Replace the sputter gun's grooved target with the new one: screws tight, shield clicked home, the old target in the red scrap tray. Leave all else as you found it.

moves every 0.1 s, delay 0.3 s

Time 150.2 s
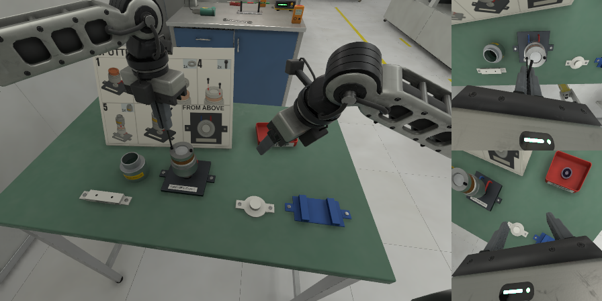C547 R527584332477591536583499555078e605558291 L466579340499600499596500472004e416528289 E488547

L500500500500441500500
L500500500500440500500
L500500500500440500500
L500500500500445500500
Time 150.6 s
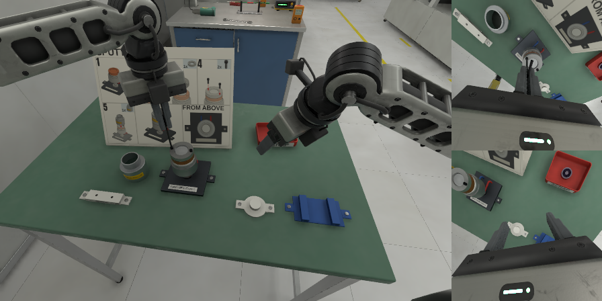C547 R527584332477591536583499555078e605558291 L466579340501600499583500555004e415528289 E488547

L501503500500465500500
L501505500
L500504500
L500502500500500500500
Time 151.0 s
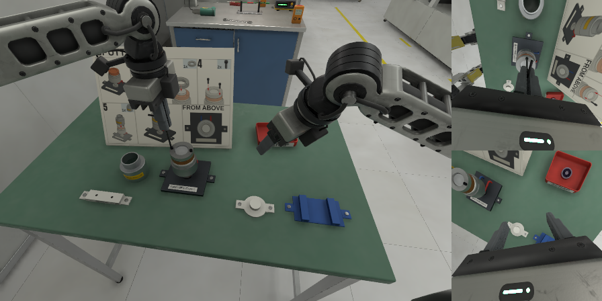C547 R527584332477591536583499555078e605558291 L466579340501600500521500598004e415528289 E488547

hold
L500500500
L500500500500504500500
L500500500500525500500
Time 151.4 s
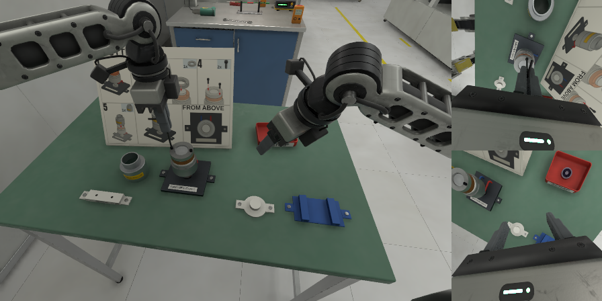C547 R527584332477591536583499555078e605558291 L466581340501600500501500600004e415529289 E488547

L500500500500547500500
L500500500500558500500
L500500500500560500500
L500500500501561500500
